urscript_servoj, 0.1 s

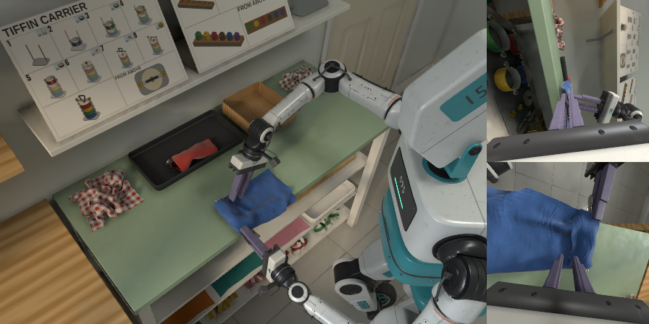R joints 93 45 -106 91 -88 54 -89, 573 -190 813, 28 26 -92, 67 64 38, 23. L joints 14 17 -42 88 135 -12 156, 538 -60 799, 64 -76 3, -2 2 100, 5. Torso joints 291. Base. Camera 511 685 1942, 3 -67 -74, -100 -5 0
servoj([1.6297, 0.7940, -1.8540, 1.5850, -1.5401, 0.9386, -1.5505]) # right
rq_move(209) # right
servoj([0.2370, 0.2977, -0.7322, 1.5292, 2.3610, -0.2104, 2.7252]) # left
rq_move(244) # left
set_torso([0.291])
set_base([0.000, 0.000, 0.0000])

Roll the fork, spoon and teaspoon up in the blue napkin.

servoj([1.6665, 0.7679, -1.8570, 1.5575, -1.5035, 1.0409, -1.5610]) # right
rq_move(197) # right
servoj([0.2337, 0.2941, -0.7271, 1.5282, 2.3609, -0.2150, 2.7209]) # left
rq_move(245) # left
set_base([0.000, 0.000, 0.0001])
